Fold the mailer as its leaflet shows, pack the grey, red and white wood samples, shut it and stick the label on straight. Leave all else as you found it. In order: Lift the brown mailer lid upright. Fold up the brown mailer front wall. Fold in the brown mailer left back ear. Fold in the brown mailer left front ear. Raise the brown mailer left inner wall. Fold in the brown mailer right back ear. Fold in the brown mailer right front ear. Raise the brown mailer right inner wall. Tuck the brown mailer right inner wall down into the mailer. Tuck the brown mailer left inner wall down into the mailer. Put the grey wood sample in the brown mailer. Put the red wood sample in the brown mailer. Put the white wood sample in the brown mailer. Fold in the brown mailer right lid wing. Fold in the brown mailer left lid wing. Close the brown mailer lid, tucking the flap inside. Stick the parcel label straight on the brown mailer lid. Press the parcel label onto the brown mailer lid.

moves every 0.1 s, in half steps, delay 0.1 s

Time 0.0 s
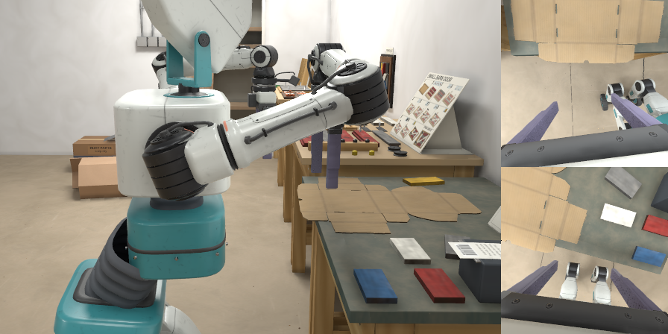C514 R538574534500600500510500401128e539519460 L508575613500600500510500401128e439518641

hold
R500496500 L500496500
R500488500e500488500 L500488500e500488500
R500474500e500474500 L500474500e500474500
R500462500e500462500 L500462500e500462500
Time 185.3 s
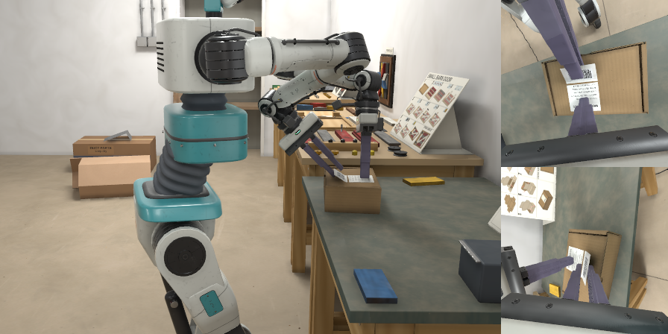C514 R560587606570570489431571511015e555504562 L578591603497598480514521597000e528516670

R464468499500500504500
R478474486500500508500e502466492 L502514502
R481468460502500520500e515440454 L502500502
R475458437505500532500 L500484502
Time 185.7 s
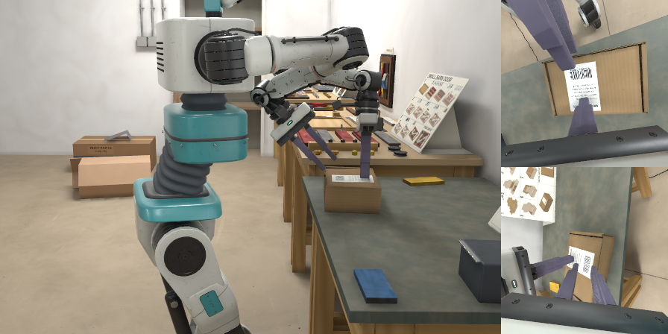C514 R553580604567574490427567510030e556497559 L578591603497598480514521597000e528516670

R472452425505500536500 L498480502
R472454431505500532500 L492486502e496484512
R483472458502500520500 L466494505
R494490484 L444498509
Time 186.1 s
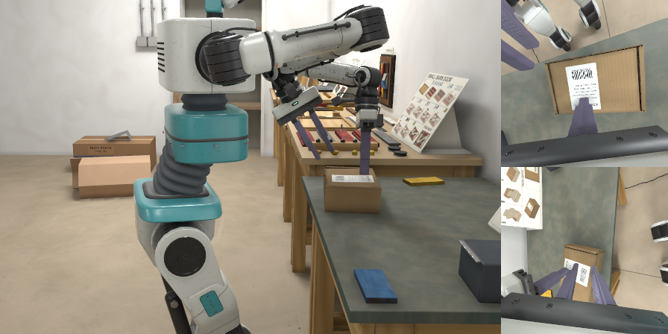C514 R547570590548588494413548513030e561490536 L577588603497598480514520597000e527513673

L456502509
L482510504
L496524500
L500528500
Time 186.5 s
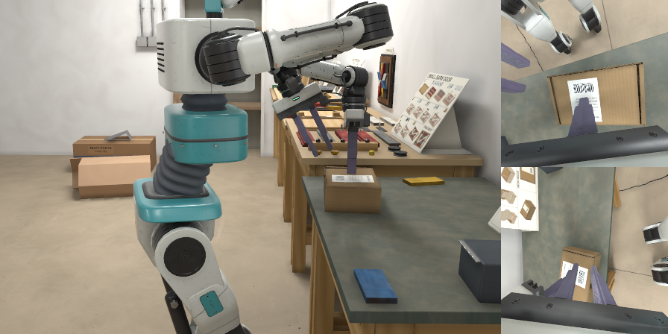C514 R547570589546588494413547513030e561490536 L569589605498598480514521597000e525514677

L498504500
L498482500
L498480500
L490488500
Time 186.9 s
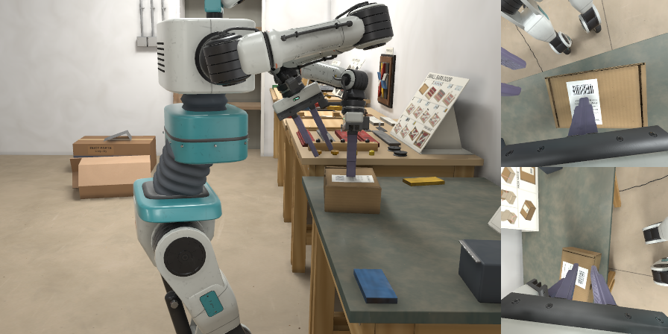C514 R547570589546588494413547513030e561490536 L569589605497598480514521597000e525513678

L462496505
L438498509
L452502509
L480508504
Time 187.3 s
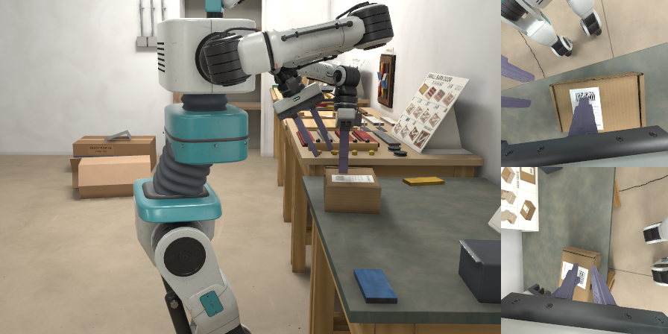C514 R547570589546588494413547513030e561490536 L559588606498598480514521597000e522513684

L496522500
L498526500500502500540
L500490502500502500540
L502452512500504500540
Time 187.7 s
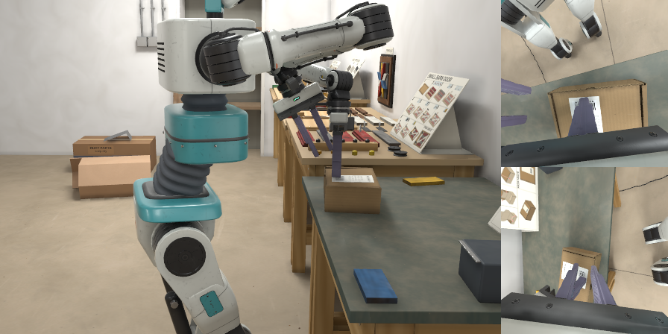C514 R547570589546588494413547513030e561490536 L559591606498598480515521597000e522514684

L507438540498510498540
L512446572500518496540
L514454588500524496528
L514458588500524496500
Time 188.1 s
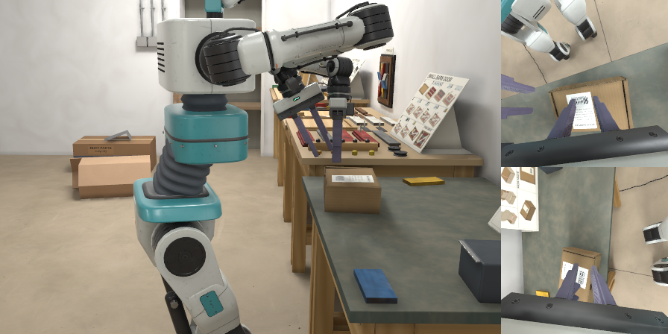C514 R547570589546588494413547513030e561490536 L561578620497598480527520594060e516508693

L516458588500524496500
L516458588500524496500
L514462580500520496500
L509470566500516496500
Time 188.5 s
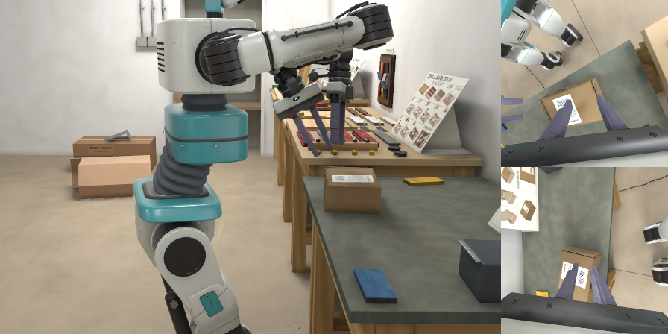C514 R547570589546588494413547513030e561490536 L564570636497598479542520589060e509505701

L505484538500510498500
hold
L502500500
hold
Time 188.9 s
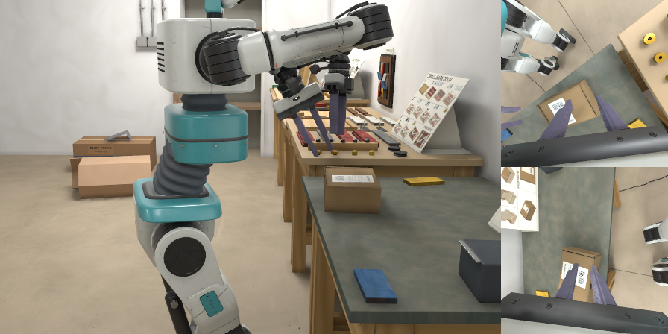C514 R547570589546588494413547513030e561490536 L565567643497598479547520586060e507505703

hold
hold
hold
hold
